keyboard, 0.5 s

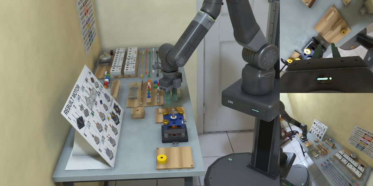R 78 713 1231, 0 100 0, 66 0 75, 32. Base. Camera 826, -4 47 88, 100 9 0

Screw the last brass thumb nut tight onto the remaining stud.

> d18 f27 w36 q39
